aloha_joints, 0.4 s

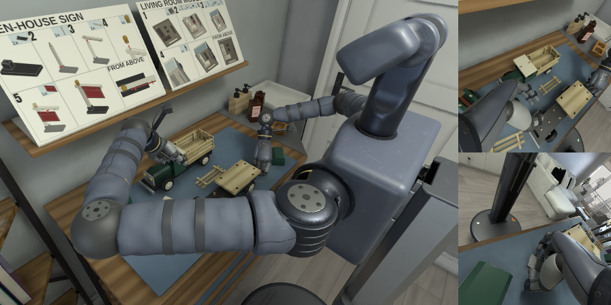R joints 56 54 -82 92 108 -73 -99, 412 -232 25, 1 0 -100, -59 81 0, 26, tips 16 19 106, 16 76 108, 6 43 75, -10 41 66, -22 39 60. L joints 89 50 -93 97 109 -58 39, 515 124 234, -51 -44 -74, -86 32 40, 26, tips 15 -26 124, 24 -68 125, 6 -67 125, -10 -40 66, -22 -39 60. Torso joints 798. Base. Camera -21 541 820, 49 -60 -63, -75 -66 5
[1.556, 0.876, -1.629, 1.684, 1.907, -1.015, 0.675, 0.28, 0.015, -0.026, 0.124, 0.024, -0.068, 0.125, 0.006, -0.067, 0.125, -0.010, -0.040, 0.066, -0.022, -0.039, 0.060, 0.982, 0.940, -1.423, 1.598, 1.886, -1.277, -1.721, 0.27, 0.016, 0.019, 0.106, 0.016, 0.076, 0.108, 0.006, 0.043, 0.075, -0.010, 0.041, 0.066, -0.022, 0.039, 0.060, 0.798, 0.000, 0.000, 0.000]

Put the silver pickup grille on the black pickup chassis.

[1.556, 0.876, -1.629, 1.685, 1.907, -1.015, 0.676, 0.28, 0.015, -0.026, 0.124, 0.024, -0.068, 0.125, 0.006, -0.068, 0.125, -0.010, -0.041, 0.066, -0.021, -0.039, 0.060, 0.958, 0.921, -1.426, 1.564, 1.876, -1.262, -1.747, 0.23, 0.016, 0.022, 0.106, 0.016, 0.072, 0.108, 0.006, 0.043, 0.074, -0.010, 0.040, 0.066, -0.021, 0.039, 0.060, 0.798, 0.000, 0.000, 0.000]
